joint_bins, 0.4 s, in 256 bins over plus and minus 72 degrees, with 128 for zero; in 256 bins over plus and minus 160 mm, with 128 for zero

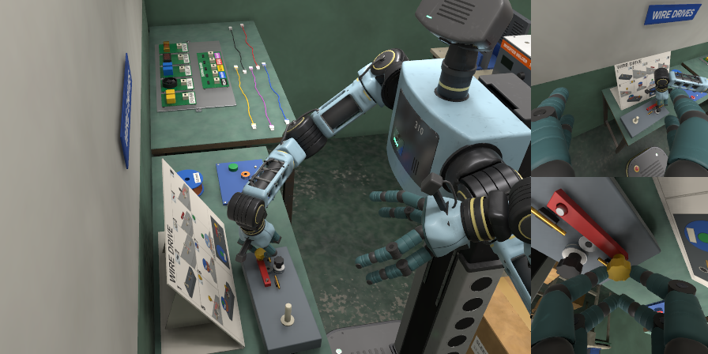R joints 50 5 -66 69 46 -115 91, 428 -70 89, -24 -34 -91, 81 -59 1, 20, tips 18 -19 129, 19 18 130, -19 3 125, -19 -5 126. L joints -23 57 84 138 -67 90 -83, 328 332 511, 74 -44 -51, -45 -89 10, 112, tips 19 66 131, 19 -66 131, -19 -66 131, -19 66 131. Torso joints 785. Base. Camera 596 837 1056, -15 -77 -62, -98 18 1

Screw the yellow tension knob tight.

128 128 128 128 128 128 128 63 127 93 150 127 173 169 128 162 161 128 93 162 128 128 128 128 128 128 128 255 128 128 128 128 128 128 128 128 128 128 128 128 128 128 128 128
